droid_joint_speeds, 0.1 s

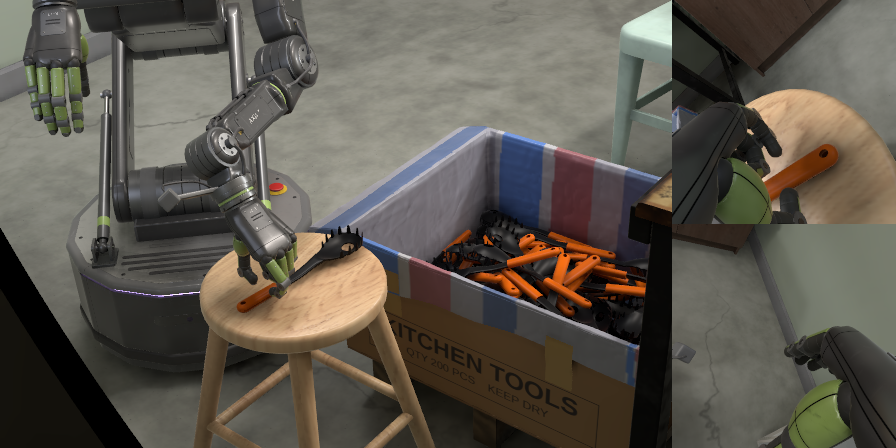R joints 107 26 -102 99 -112 73 -102, 545 -58 769, 0 -1 -100, 100 0 0, 96, tips 15 -12 123, 21 106 124, 4 106 125, -13 107 122, -28 104 102. L joints 37 5 -34 61 -11 -77 70, 602 170 462, 0 0 -100, -77 -64 0, 19, tips 17 -23 106, 17 -70 108, 7 -44 74, -10 -40 66, -22 -39 60. Torso joints 156. Camera 1905 240 1379, -85 3 -53, 8 99 -7

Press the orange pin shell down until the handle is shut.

[0.00, 0.00, 0.00, 0.00, 0.00, 0.00, 0.00, 0.00, 0.000, 0.000, 0.000, 0.000, 0.000, 0.000, 0.000, 0.000, 0.000, 0.000, 0.000, 0.000, 0.000, 0.000, 0.000, 0.00, -0.03, -0.01, -0.14, -0.03, 0.11, 0.04, 0.80, 0.000, 0.000, 0.000, 0.000, 0.000, 0.000, 0.000, 0.000, 0.000, 0.000, 0.000, 0.000, 0.000, 0.000, 0.000, 0.000]
